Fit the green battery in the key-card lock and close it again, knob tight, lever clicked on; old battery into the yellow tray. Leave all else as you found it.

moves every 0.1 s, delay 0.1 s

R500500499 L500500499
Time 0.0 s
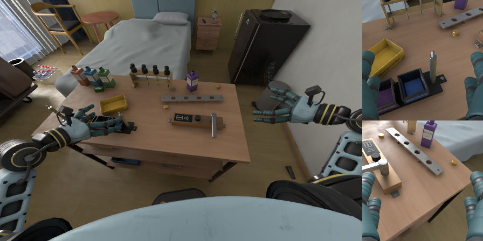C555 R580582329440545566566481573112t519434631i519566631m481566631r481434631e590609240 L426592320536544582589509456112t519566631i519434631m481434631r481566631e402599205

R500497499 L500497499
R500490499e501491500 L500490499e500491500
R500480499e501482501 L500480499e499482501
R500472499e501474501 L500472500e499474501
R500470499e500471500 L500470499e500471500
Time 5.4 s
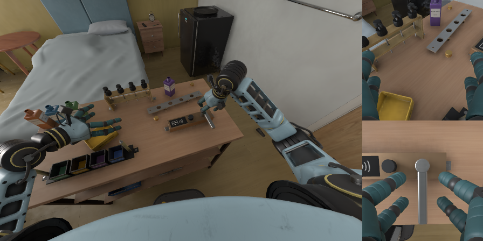C555 R532604344492595530595498532039t519473631i519527631m481527631r481473631e591589290 L426592320536544582589509456112t519566631i519434631m481434631r481566631e402599205

hold
hold
R501499498
hold
hold
R501499499
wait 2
R500502500498500499500
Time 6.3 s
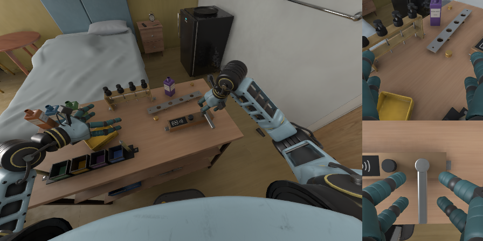C555 R532604344492595530595498532039t519473631i519527631m481527631r481473631e592589290 L426592320536544582589509456112t519566631i519434631m481434631r481566631e402599205

R500506502496500499500e499494505
R499511505492500498500e498490510
R499517507488500497500e497486513
R498520509486500497500e495486515
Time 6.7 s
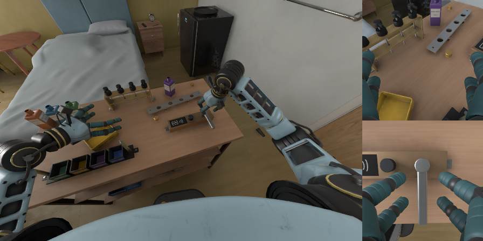C555 R532606345493597525595498532039t519473631i519527631m481527631r481473631e591588291 L426592320536544582590509456112t519566631i519434631m481434631r481566631e402599205

R498523509486500497500e494486515
R499523507489500498500e497487512
R500522505492500498500e500488508
R500520502e503491504
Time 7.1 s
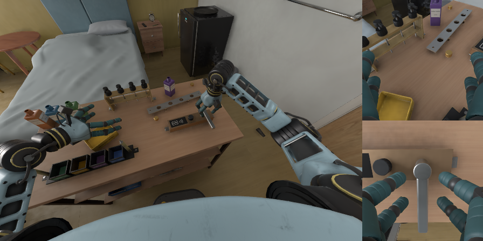C555 R531613347497599511595499532039t519473631i519527631m481527631r481473631e590584295 L426592320536544582590509456112t519566631i519434631m481434631r481566631e402599205

R501517500e504493502
R501512500
hold
hold
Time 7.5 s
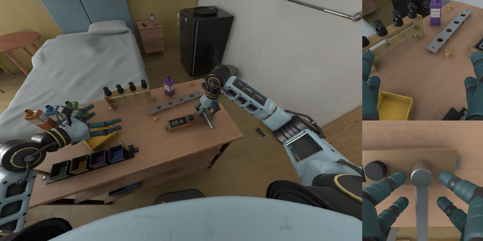C555 R531619348498600509595499532039t519473631i519527631m481527631r481473631e591581296 L426592320536544582590509456112t519566631i519434631m481434631r481566631e402599205

R500500499
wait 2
Rt500505500i500495500m500495500r500505500
hold
Rt500505500i500495500m500495500r500505500
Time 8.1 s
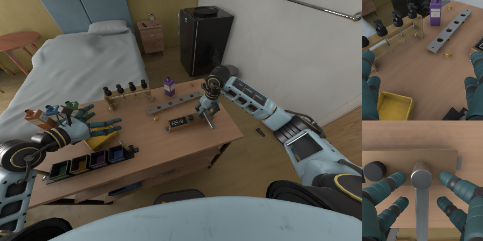C555 R531619348497600509595500532037t519473631i519527631m481527631r481473631e591581296 L426592320536544582589509456112t519566631i519434631m481434631r481566631e402599205

Rt500505500i500495500m500495500r500505500
Rt500505500i500495500m500495500r500505500
Rt500505500i500495500m500495500r500505500
Rt500499500i500495500m500495500r500505500
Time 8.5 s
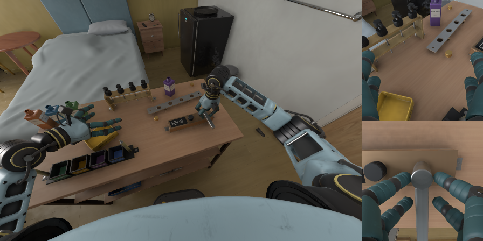C555 R531619348497600509595500532025t519479631i519520631m481520631r481480631e591581296 L426592320536544582589509456112t519566631i519434631m481434631r481566631e402599205

Rt500499500i500499500m500495500r500505500
Rm500495500r500505500
Rm500495500r500501500
Rt500507497i500489496m500491496r500510496
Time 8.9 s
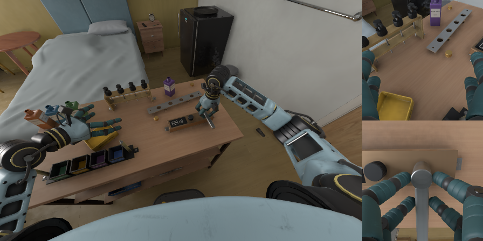C555 R531619348497600509595500532025t519479632i519520632m481515632r481483632e591581296 L426592320536544582589509456112t519566631i519434631m481434631r481566631e402599205

Rt500521491i500469485m500471484r500530484
Rt500532482i500455468m500457467r500544467
Rt500535479i500452462m500455461r500547460
Rt500534480
Rr500546461
R501497499
R501494499
R501491499
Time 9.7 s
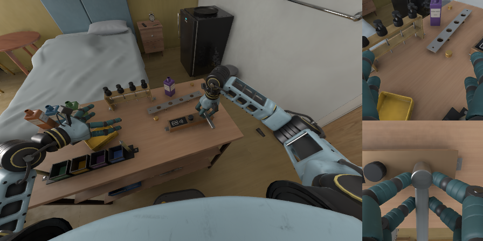C555 R531619347498600509595499532019t519482630i519517631m481513630r481486631e591581296 L426592320536544582589509456112t519566631i519434631m481434631r481566631e402599205

R501487499
R501483499
R500485499e500492505
R500485499e501490505
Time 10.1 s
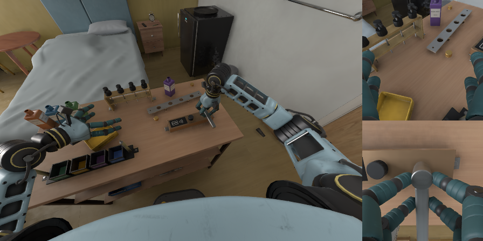C555 R531616347498600509595499532019t519482630i519517631m481513630r481486631e591581297 L426592320536544582589509456112t519566631i519434631m481434631r481566631e402599205

R500485499e502488506
R501487499e502489505
R501491499499500500500
hold
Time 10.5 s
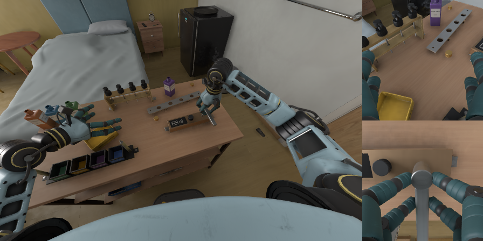C555 R531612347497600509595500532019t519482630i519517631m481513630r481486631e592577298 L426592320536544582589509456112t519566631i519434631m481434631r481566631e402599205

hold
hold
hold
R508501500502500501500
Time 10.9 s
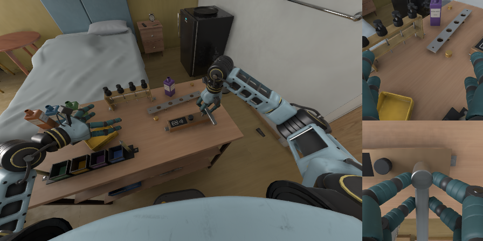C555 R531611348497600508595500532019t519482630i519517631m481513630r481486631e592576298 L426592320536544582589509456112t519566631i519434631m481434631r481566631e402599205

R517504502505500502500
R531509505509500503500
R544514507512500504500
R556518510514500504500
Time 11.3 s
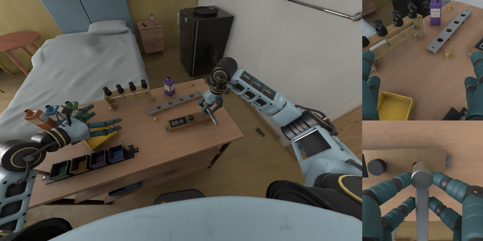C555 R535612348496599512595500532019t519482630i519517631m481513630r481486631e596576296 L426592320536544582589509456112t519566631i519434631m481434631r481566631e402599205

R563520511515500504500
R560524510515500504500
R551527508514500504500
R534528505511500503500t500533481i500453461
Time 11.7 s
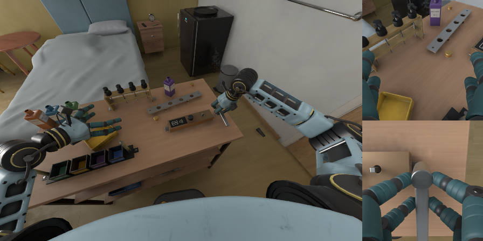C555 R552618352491596526595500532019t519482630i519517631m481513630r481486631e610573283 L426592320536544582589509456112t519566631i519434631m481434631r481566631e402599205

R519526502508500502500
R508523500
R503518499
R501512499
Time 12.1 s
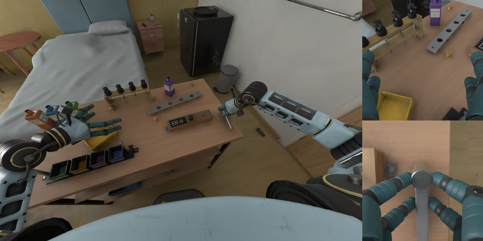C555 R560627354488593536595499532019t519482630i519517631m481513630r481486631e616571276 L426592320536544582589509456112t519566631i519434631m481434631r481566631e402599205

hold
hold
hold
hold
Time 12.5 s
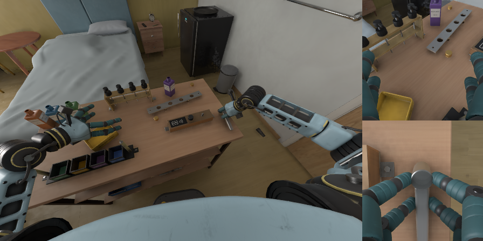C555 R561630354488592536595499532019t519482630i519517631m481513630r481486631e616572275 L426592320536544582589509456112t519566631i519434631m481434631r481566631e402599205

Rt500518493i500471485m500473485r500528485
Rt499500500i500501500m500499500r500499500
R500500499t500498500i500502500m500502500r500498500
Rt500496500i500504500m500504500r500496500
Rt500492500i500509500m500513500r500489500
Rt500490501i500510500m500515500r500487500
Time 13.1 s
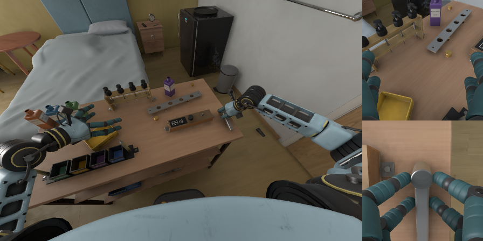C555 R561630354489592536595499532026t519478630i519520631m481516631r481482631e616572275 L426592320536544582589509456112t519566631i519434631m481434631r481566631e402599205

Rt500495501i500506500m500510500r500491500
Rt500499501m500504500r500496500
hold
Rt500501500
hold
R500498499
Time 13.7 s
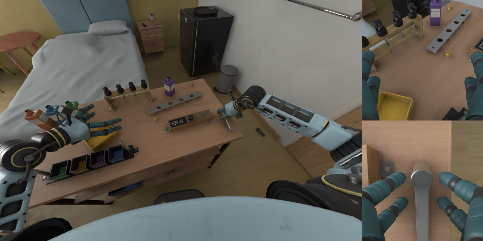C555 R561630354488592536595499532039t519472631i519528631m481528631r481472631e616572275 L426592320536544582589509456112t519566631i519434631m481434631r481566631e402599205

R500494499
R500487499
R498479499499504500500
R495472499498510500500
R484472498495521501500
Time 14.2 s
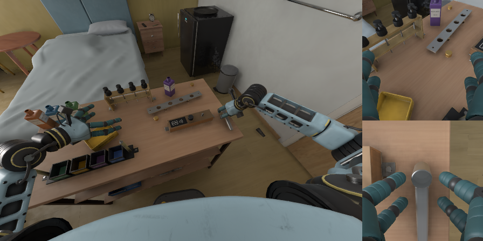C555 R561627354489592536595499531039t519472631i519528631m481528631r481472631e616571275 L426592320536544582589509456112t519566631i519434631m481434631r481566631e402599205

R469479495492534502500
R454487493489545502500
R444493492488552502500
R439496492487555503500
